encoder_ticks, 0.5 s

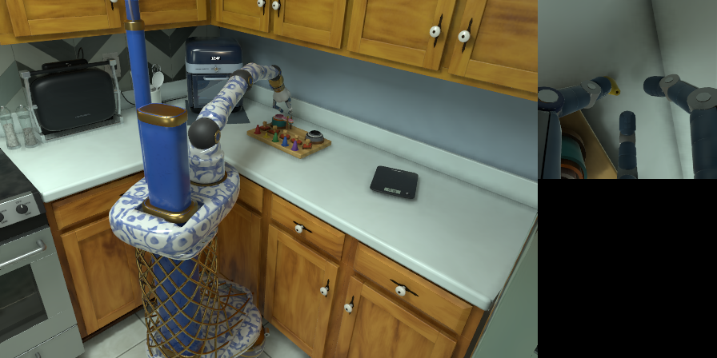R joints -5 66 -13 38 4 47 68, 830 -25 81, 50 -13 -86, 30 -90 31, 37, tips 0 -26 147, 23 13 147, -23 13 147. Torso joints 579. Base. Camera -1049 -700 795, 81 32 -50, 40 -92 4
1993,2794,1900,2478,2092,2584,2825,37,0,-26,147,23,13,147,-23,13,147,579,0,0,2048

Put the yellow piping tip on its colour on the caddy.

1997,2820,1900,2444,2108,2578,2870,37,0,-26,147,23,13,147,-23,14,147,579,0,0,2048
